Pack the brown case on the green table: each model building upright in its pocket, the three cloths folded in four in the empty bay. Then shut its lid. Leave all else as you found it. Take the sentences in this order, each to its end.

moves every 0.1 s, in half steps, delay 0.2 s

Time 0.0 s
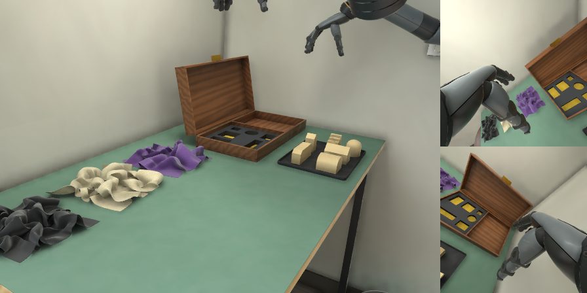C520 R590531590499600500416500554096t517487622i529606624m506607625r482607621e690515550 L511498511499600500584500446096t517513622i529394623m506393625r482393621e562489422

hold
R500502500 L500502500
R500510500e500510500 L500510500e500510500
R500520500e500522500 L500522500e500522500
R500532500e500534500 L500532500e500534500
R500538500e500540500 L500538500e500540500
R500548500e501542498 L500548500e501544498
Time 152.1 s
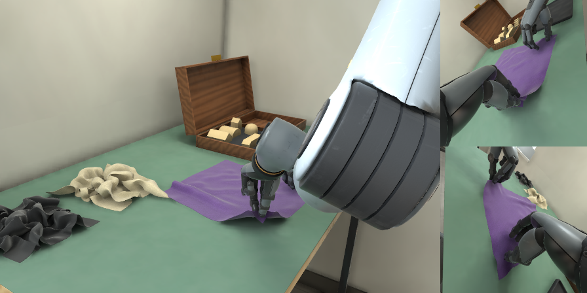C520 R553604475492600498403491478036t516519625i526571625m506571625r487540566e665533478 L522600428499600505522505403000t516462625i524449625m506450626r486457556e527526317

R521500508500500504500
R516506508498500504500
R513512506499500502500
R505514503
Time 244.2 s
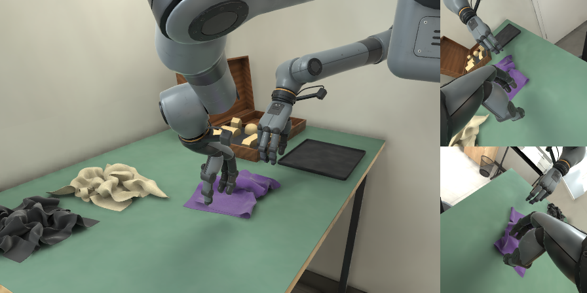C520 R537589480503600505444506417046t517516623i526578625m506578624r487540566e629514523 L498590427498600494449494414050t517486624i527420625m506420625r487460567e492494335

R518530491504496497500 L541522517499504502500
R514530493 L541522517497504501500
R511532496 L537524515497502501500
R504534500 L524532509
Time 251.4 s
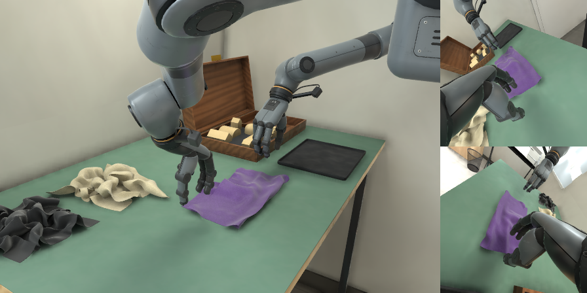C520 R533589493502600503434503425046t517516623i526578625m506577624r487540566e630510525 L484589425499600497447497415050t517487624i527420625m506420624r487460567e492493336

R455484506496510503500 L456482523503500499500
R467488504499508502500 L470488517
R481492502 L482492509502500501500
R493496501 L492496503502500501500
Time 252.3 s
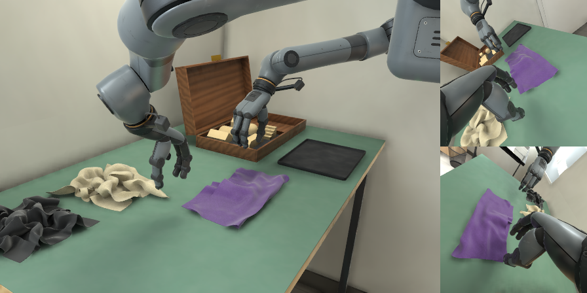C520 R521584495500600500427501432046t517516623i526578625m506577624r487540566e622514524 L472584431500600500447500415050t517487624i527420625m506420624r487460567e489494342

R523514493503494499500 L513516524504500497500
R528518491503492499500 L516520532504500497500
R534522489504492497500 L520522538505500498500
R536522490504490497500 L522524539505500498500
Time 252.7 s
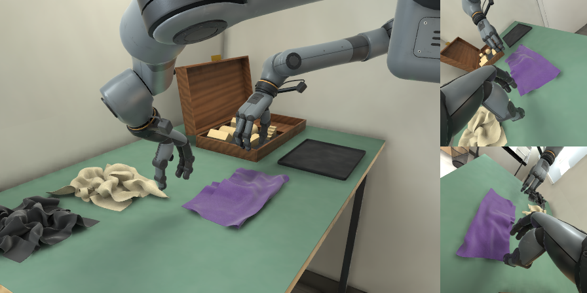C520 R524586494501600501428502430046t517516623i526578625m506577624r487540566e624513524 L474586434501600501447502415050t517487624i527420625m506420624r487460567e489496344

R536522488502490496500 L520524538505500498500
R535524488502490496500 L519524540506500496500
R535522488504492497500 L519524540506500496500e503522532
R535524488504492495500 L521524541505500498500e503520532
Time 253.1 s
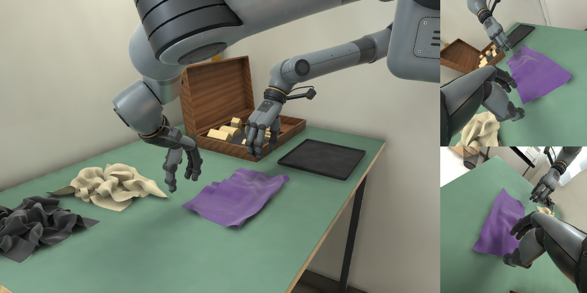C520 R531591492503600504433504425046t517516623i526578625m506577624r487540566e627513524 L478592443503600505447506416050t517487624i527420625m506420624r487460567e489502350

R529526489504492497500 L522524539505500498500e503520530
R520530494503494499500 L520526534504500497500e507526528
R512534497 L509532522504500497500e510528525
R505536498 L505540509
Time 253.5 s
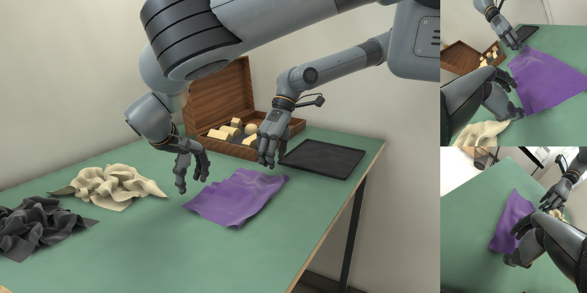C520 R538596489504600506438508422046t517516623i526578625m506577624r487540566e630513523 L483597452506599509447510416050t517487624i527420625m506420624r487460567e490507357

R500530500 L502536501
R498520499 L500524500
R500510500
L500502500
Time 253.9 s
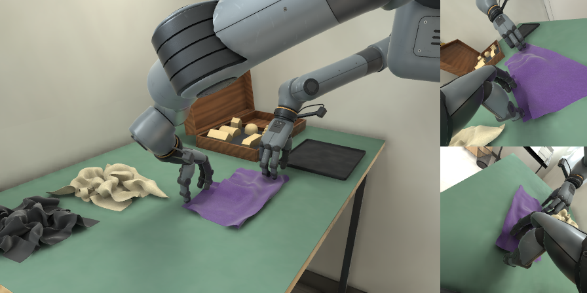C520 R540603489505600507439508421046t517516623i526578625m506577624r487540566e630516521 L484605455507599510447512416050t517487624i527420625m506420624r487460567e492513362

hold
hold
hold
hold
R500502500 Lt500499500
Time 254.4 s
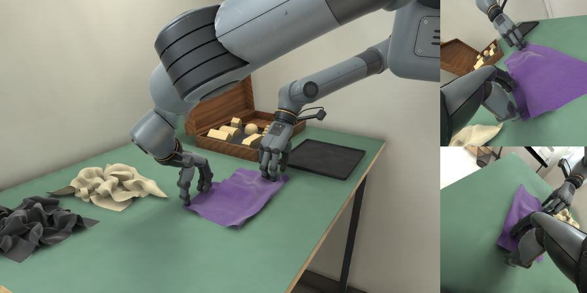C520 R540605489505600507439508421046t517516623i526578625m506577624r487540566e629517521 L484606455507599510447512416050t517487624i527420625m506420624r487460567e493514363

hold
R500504500
hold
R500502500
R499502502
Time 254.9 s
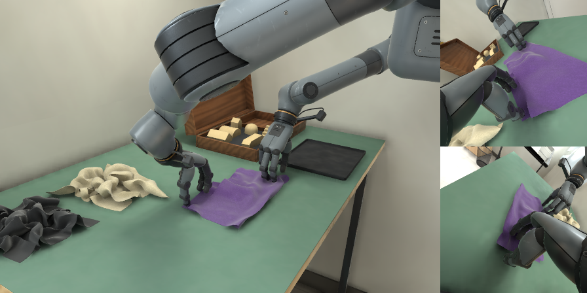C520 R540605489505600507439508421046t517516623i526578625m506577624r487540566e629517521 L484606455507599510447512416050t517487624i527420625m506420624r487460567e492514363

R499504502 L500500500
hold
hold
hold
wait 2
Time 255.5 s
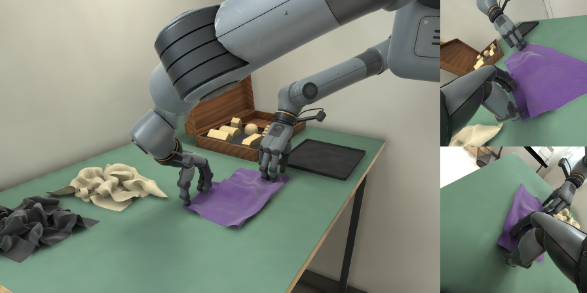C520 R540606489504600507439508421045t517516623i526577624m506577624r487540566e629517521 L484606455507599510447512416050t517486624i527420625m506420624r487460567e493514362

R502504501 L498502499
R504502500 L498502495
R507502499501500498500 L497502492
R508502497 L495504487t500501500
R511504496 L494504484
R511502494 L495504482t500504500
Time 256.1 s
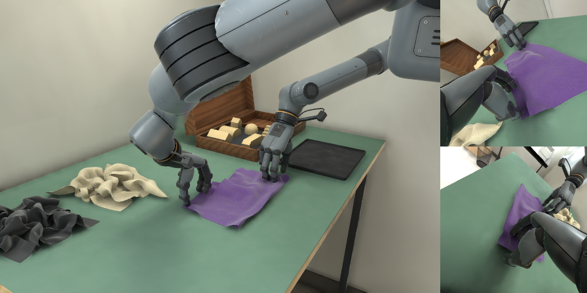C520 R540606489505600507439508421045t517516623i526578624m506577624r487540566e630517521 L484606454507599510447512416047t517484624i527420625m506420624r487460567e493514362

R512502493 L495504482
R511504494 L495504482t500506500
R511502496 L494504484
R511502496 L495504487t500506500
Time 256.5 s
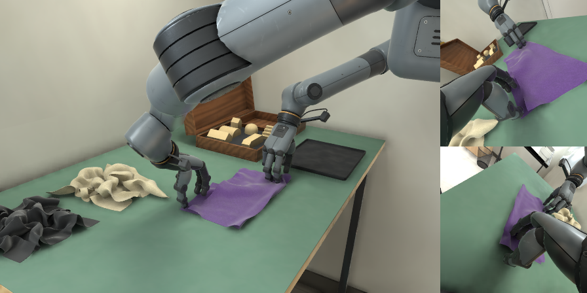C520 R542606488505600507439508421045t517516623i526577624m506577624r487540566e631517521 L483606450507599510447512416047t517483623i527420625m506420624r487460567e493513359

Lt500507500
L498504495
Ri500500501 Lt500507501
Lt500507501
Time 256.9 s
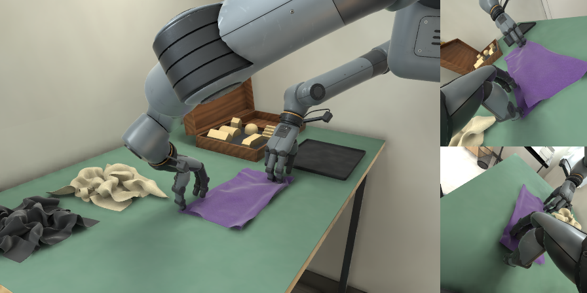C520 R544605487505600507439508421046t517516623i526578625m506577624r487540566e632516521 L482606449507599510447512416048t517485623i527420625m506420624r487460567e493513358

hold
Lt500507500
L498498499t500507500
L497492496t500508500
L499484497t500505500
R503504499i500501499 L503472499t500497500
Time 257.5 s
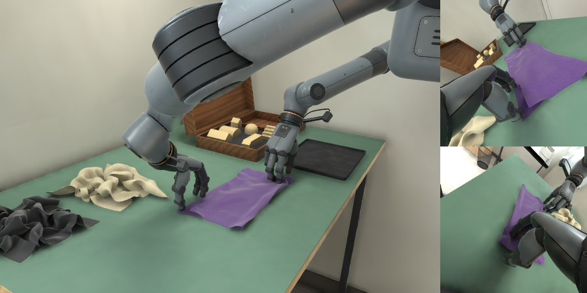C520 R543605487505600507439508421045t517516623i526577625m506577624r487540566e632516521 L482606448507599510447512416053t517490624i527420625m506420624r487460567e493513358

L513472501t500495500
L527484499t500495500
L538494498500498500500t500497500
L540498499
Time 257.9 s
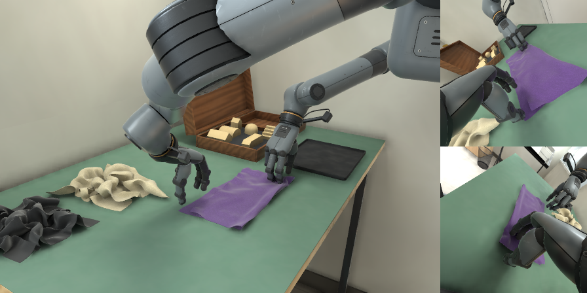C520 R543606487505600507439508421045t517516623i526577624m506577624r487540566e632516521 L483601448507599510447512416052t517489624i527420625m506420624r487460567e492510355

L535504501502500501500
L522518499
Rm500501501 L512524499e503510508
Ri500500501 L504522500
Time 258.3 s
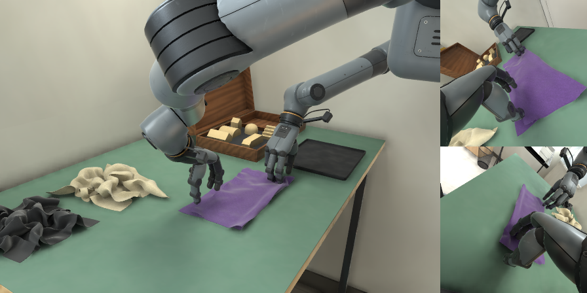C520 R544606487505600507439508421046t517516623i526578624m506577624r487540566e632516521 L491601448506599511447512416051t517487624i527420625m506420624r487460567e492509352

L502514501
hold
L500502500
Ri500501500
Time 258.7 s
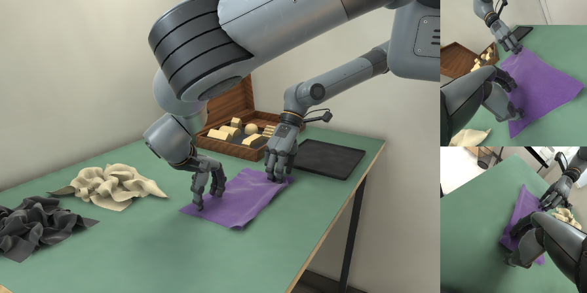C520 R543605487505600507439508421045t517516623i526577625m506577625r487540566e632516521 L492605448506599511447512416051t517487624i527420625m506420624r487460567e493511353

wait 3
Rm500501500 L500502500
hold
L500502500
L500502500
hold
hold
L500502500
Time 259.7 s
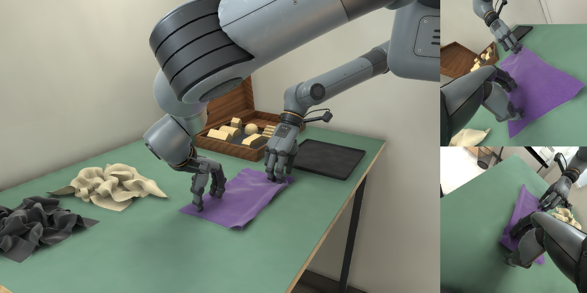C520 R544605487505600507439508421046t517516623i526578625m506578625r487540566e632516521 L492606448506599511447512416050t517487624i527420625m506420624r487460567e493512354

Ri500501499
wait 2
Lt500499500
L499502502
Ri500500501 L494502504
L489502504
L486502507
L484502506
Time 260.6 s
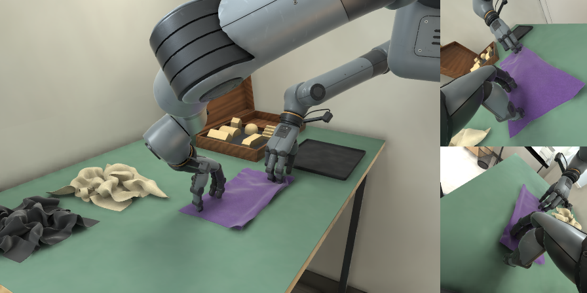C520 R544606487505600507439508421046t517516623i526578624m506578624r487540566e632516521 L492606448506599511447512416050t517486624i527420625m506420624r487460567e493512354

L481502507t499501500
L484502506
L487502505t499502500
L489502504
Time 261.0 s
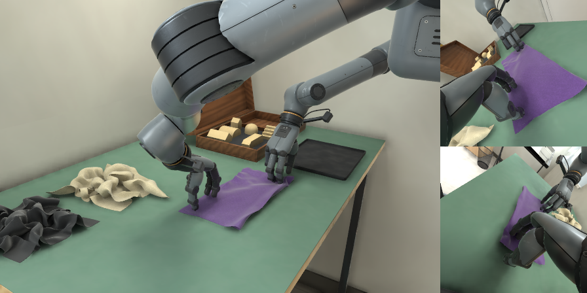C520 R544605487505600507439508421046t517516623i526578625m506578625r487540566e632516521 L488606449506599511448512416048t518485623i527420625m506420624r487460567e493513356

Lt499503500
hold
Lt498503500
Ri500499500
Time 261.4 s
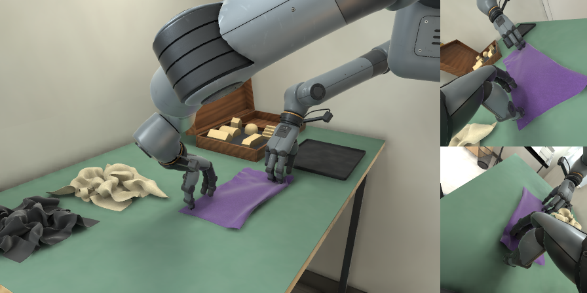C520 R544605487505600507439508421046t517516623i526578625m506578625r487540566e632516521 L487606450506599511447512416049t517486623i527420625m506420624r487460567e493513357

R500498500t500501500m500499500 L498500499t499496500i500505500m500505500
R500490500t501507500i500497500m500497500r500500499 L498498499
R500476500t500502500i500498500m500498500r500500501 L498492499t500495500i500505500m500505500
R500462500t500505500i500497500m500497500r500501500 L500486500t501500500i500501500m500501500
R496458494500502500500t500499500i500499500m500499500r500500501 L498484499t501494499i500504499m500503499r500500499
R491464482499506502500 L499484497t500499500i500502500m500502500r500500501
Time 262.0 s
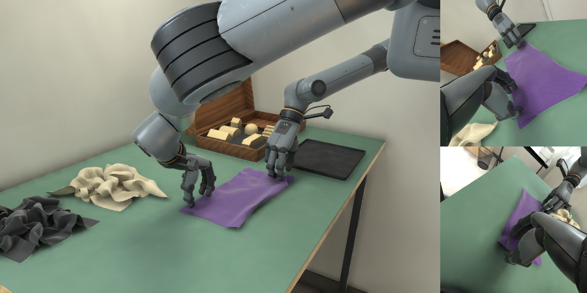C520 R544602487505600507439509421040t517519623i526576625m506576625r487540566e633515521 L486605450506599511447512416040t517482623i526425625m506425624r487460567e493513356

R484474473499512502500 L495484496t500496500i500503500m500502500r500500499
R479482464496518503500 L494486495497502501500t500490498i500506499m500505499r500500498
R478486458496520503500 L492488494496504503500t499500500i500499500m500500501r500501500
R478490458496518503500 L492492494496506503500m500499501r500500501
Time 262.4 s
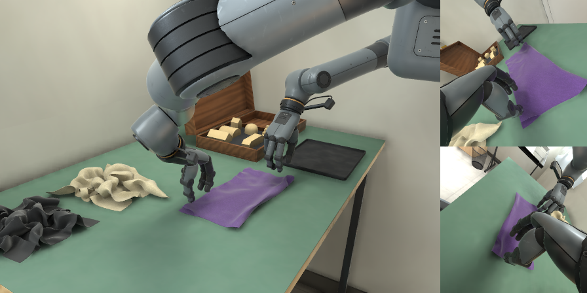C520 R541595483504600506434508425039t517519623i526575625m506575625r487540567e634513522 L486601449506599511447512416034t517478623i526428625m506427624r487460566e492511355

R478490457498518504500 L490492493495506502500
R478490457498520504500 L490492493495504502500t500503501m500499500
R478490457498520504500 L488492492496504503500
R477488456498518504500 L489492490496504503500
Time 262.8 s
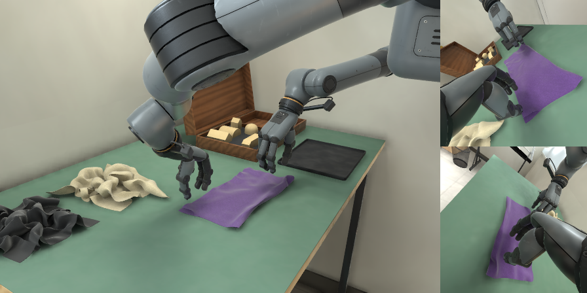C520 R536592474503600503424504436040t517519623i526575625m506575625r487540567e634520518 L484599448504600507444508418035t516479623i526427625m506427625r487460567e491509355

R478490458498518504500 L489492490496504503500
R480492462496516503500 L492494494497504501500
R484492468497512501500 L494496495497504501500
R489494477499510502500 L495496497497504501500
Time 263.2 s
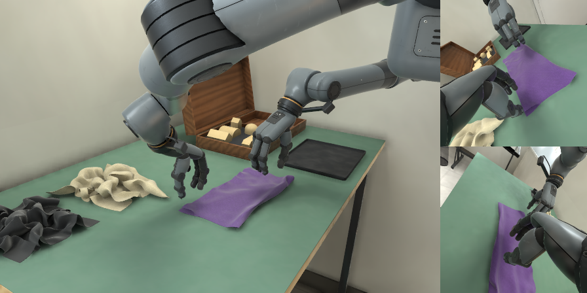C520 R531590465501600501415501447040t517519623i526575625m506575625r487540567e633529511 L481598446503600504441505419036t516480624i526427625m506427625r487460567e490507355

R493496486 L496498498
R498498495499502502500
hold
hold
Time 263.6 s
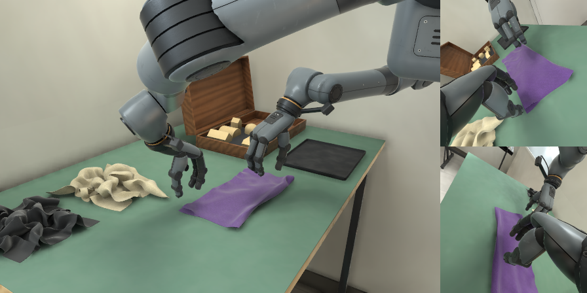C520 R529588460500600500412500453040t517519623i526575625m506575625r487540567e632533507 L480597445502600503440504420036t517480624i526427625m506427625r487460567e490507355

R498502495500502500500
R494504489500506500500 L500502500
R492504483501510503500 L503504499
R490504480501512503500 L503504499
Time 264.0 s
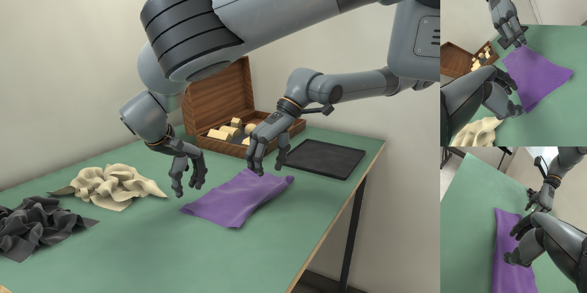C520 R529589460500600500411500454040t517519623i526575625m506575625r487540567e633534506 L480597445502600503440504420036t517480624i526427625m506427625r487460567e490507355

R486504473501516503500 L503506499500502500500
R482504467500520504500 L503508499
R481506465498520504500 L504508500500502500500
R481506465500520504500 L503506499
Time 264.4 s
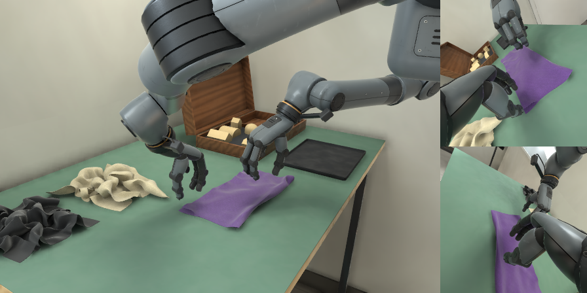C520 R526589455498600500407498464040t517519623i526575625m506575625r487540567e632539500 L481598445502600503439504421036t517480624i526427625m506427625r487460567e490507356

R483506466500520504500 L503508499500502500500
R481506465500520504500 L503508499
R481506465500520504500 L503508499500502500500
R481506465500520504500 L502508501
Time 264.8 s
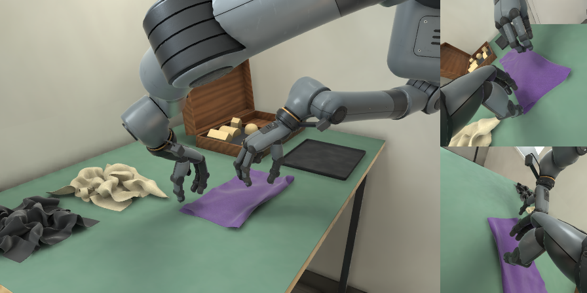C520 R522591448495600499402495479040t517519623i526575625m506575625r487540567e631546488 L482600445502600503438504422036t517480624i526427625m506427625r487460567e491508356

R483506466500520504500 L502508501
R481504465500522504500 L502508501
R481506465500522504500 L503508499
R481506465500520504500 L501508498e497498505
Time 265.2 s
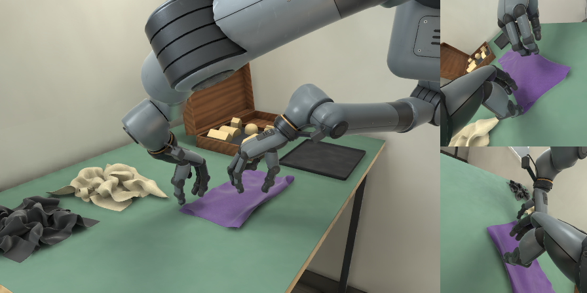C520 R518592440493600500400493495040t517519623i526575625m506575625r487540567e629550476 L482602445503600503437504422036t517480624i526427625m506427625r487460567e491509357

R484508468500520504500e486508458 L498508499
R483512470500520504500e479504475 L499508502
R486520473500520504500e476502489 L502510501
R488524479502520505500e475502497 L502508501
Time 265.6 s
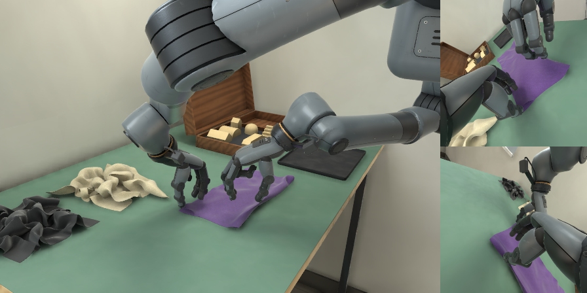C520 R513593433490599501401490511040t517519623i526575625m506575625r487540567e627552464 L482604445502600503437504422036t517480624i526427625m506427625r487460567e491510358

R491524482501518503500e478502496 L500508500
R493520486501514503500e481502493 L500506500
R494516489501510503500e488502492
R497510492501506503500 L500502500
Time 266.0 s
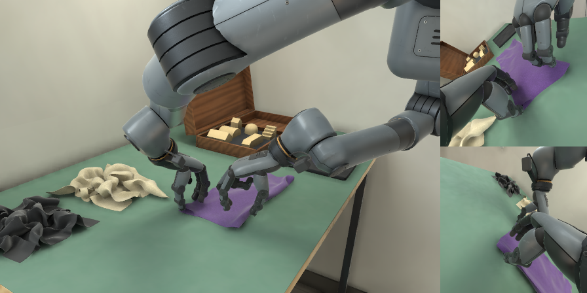C520 R511598429488599503404487525040t517519623i526575625m506575625r487540567e621553462 L482606445502600503437504422036t517480624i526427625m506427625r487460567e491511359

R499504497
R500502500
hold
hold
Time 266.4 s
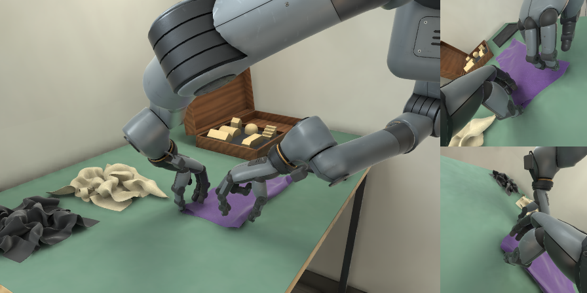C520 R510600427487599504405486529040t517519623i526575625m506575625r487540567e620553461 L482606445502600503437504422036t517480624i526427625m506427625r487460567e491511359

hold
L500502500
L500504500
L502506501
L500506500
L501506498
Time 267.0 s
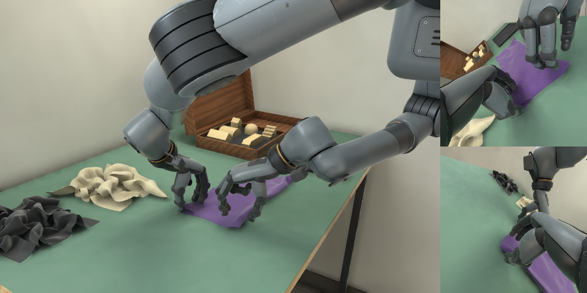C520 R510600427487599504405486529040t517519623i526575625m506575625r487540567e620553461 L482607445502600503437504422036t516480624i526427625m506427625r487460567e492511359

hold
Lt500499500
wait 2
R498510499498502499500 Lt501499500
R497520496
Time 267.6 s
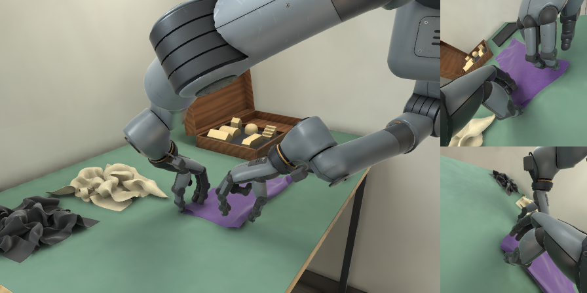C520 R510600427487599504405486529040t517519623i526575625m506575625r487540567e620553461 L482607445502600503437503422036t516480624i526427625m506427625r487460567e492511359

R497524496
R495522496
R497514496
R500508500
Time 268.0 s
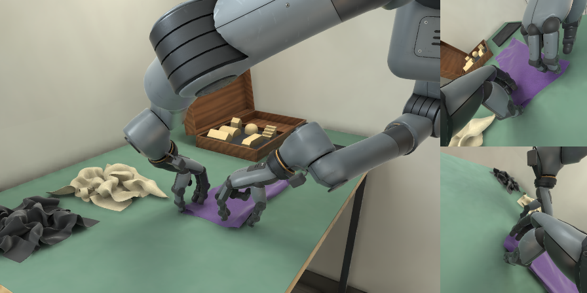C520 R510604427487599504405486530040t517519623i526575625m506575625r487540567e619553460 L482607445502600503437503422036t517480624i526427625m506427625r487460567e492511359

hold
hold
Rt501505501i500495500m500495500
hold
Rt501505500i499495500m500495500
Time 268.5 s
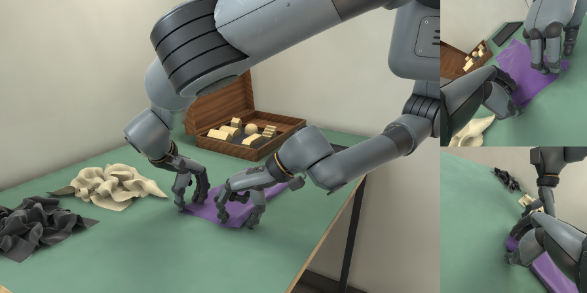C520 R509604426487599504405487529040t516518623i526575625m506575625r487540567e618553460 L482607445502600503437503422036t517480624i526427625m506427625r487460567e492511359

Rt501506500i499495500m500495500 Lt501499499
Rt502507500i499495500m500495500
Ri499494500m500495500
Rt502508500i499494500m500495500
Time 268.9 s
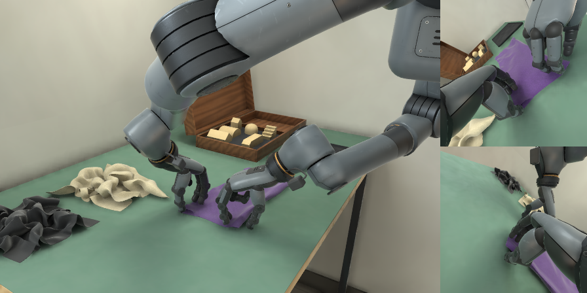C520 R510604426487599503405487529033t515519624i525569625m506569625r487540567e618553460 L482607445502600503437503422036t516480624i526427625m506427625r487460567e492512359

Rt502509499i499494500m500495500
Rt502510499i499494500m500495500 L500504500t501498500i500501500m500502499
Rt502511499i499494500m500495500 Lt501494500i500503500m500504499r500500497
Ri499494500m500495500 Lt501493500
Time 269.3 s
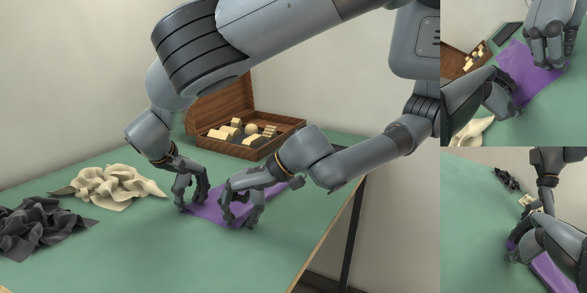C520 R510604426487599503405487529025t515520625i525561625m506562625r487540567e618553460 L482607445502600503437503422037t516480623i526427625m506427625r487460567e492512359

Rt502510499i499494500m500495500 Li500503500r500500497
Rt501510499i499493499m500495500 Lm500502500r500500497
Rt501510499i499493499m500495500 Lt500497500r500500497
Rt501510499m500494500 Lt500498500r500499498
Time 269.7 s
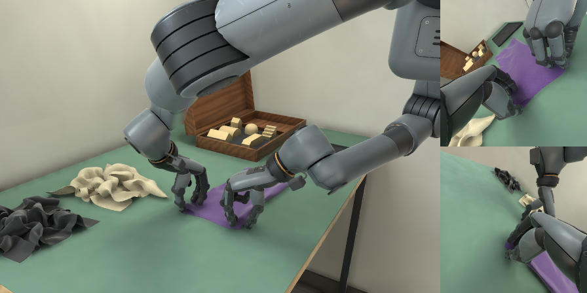C520 R510604426487599503405487529014t515525625i524554625m506556625r487540567e618553460 L482607445502600503437503422031t517477623i526430625m506431624r487460564e492512359

Rt501510499m500494499
R498508504t501510499 Lt500499500r500500501
Rt501509499 Lr500500502
Rt501509499m500499500
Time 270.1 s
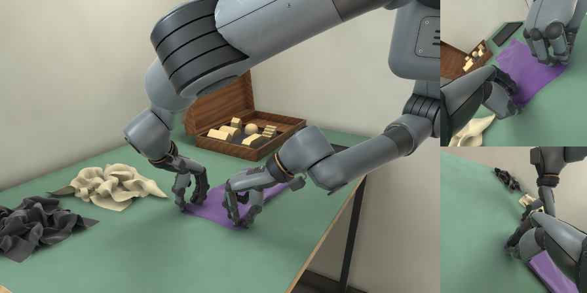C520 R510605426487599503405487529000t516531624i523546623m506549625r487540567e618553460 L482607445502600503437503422029t517477623i526431625m506432624r487459561e492512359

Rt501509499 Lr500500502
Rt501510499
Rt501510499 Lt500499500m500500501r500501502
Rt501510499
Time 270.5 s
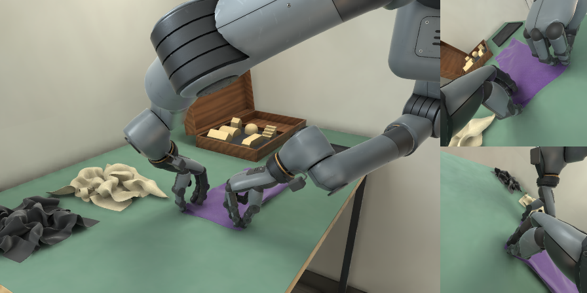C520 R510605426487599503405487529000t516535625i523547624m506547624r487540567e618553460 L482607445502600503437503422029t517477623i526431624m506432624r487459563e492512359

Rt503518494i500494498m500494497r500500498 L500506500500500500500
Rt504529488i499489495m500489494r500500497
Rt505535483i499485493m500487491 L499506502497502501500
Rt505533484m500488492r500500497 Lr500500501
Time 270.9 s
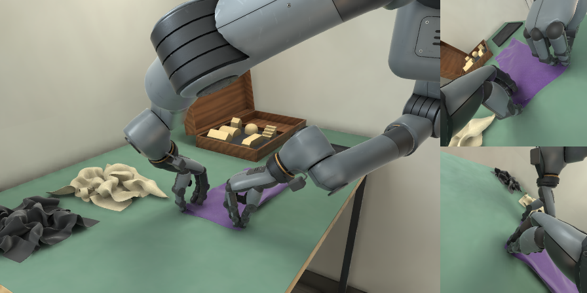C520 R510605426487599503405487529000t516538626i524548624m506547625r487540567e618553460 L482607445502600503437503422029t516477623i526431624m506432625r487460565e492512359

Rr500500497 L502506501
Rr500500497
Rr500500497 L500506500
Rr500500497
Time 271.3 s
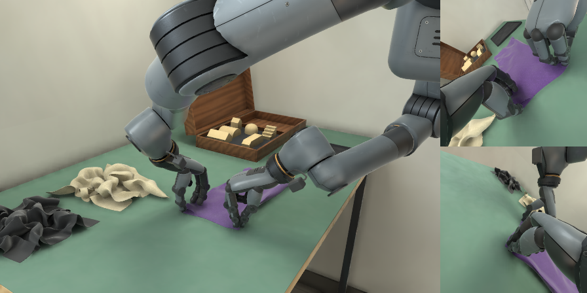C520 R509605426487599503405486530000t515540624i523547624m506545623r487540563e618553460 L482607445501600501437502423029t517477624i526431624m506433625r487460566e491511360

hold
Rr500501498
Rr500501498
hold
Rr500501499
L502506501t501493499i500503500m500503499
